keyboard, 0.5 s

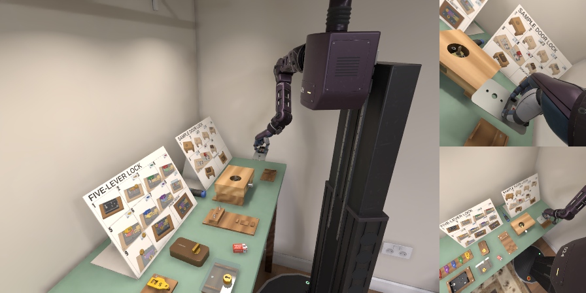R 200 482 1158, 0 100 0, -94 0 35, 16, tips 12 20 104, 12 59 105, 6 38 52, -9 35 47, -18 36 43. Base. Camera 652, -1 37 93, 100 2 0

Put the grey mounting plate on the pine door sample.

> a80 f3 s73 x15 ring 0 1 -1
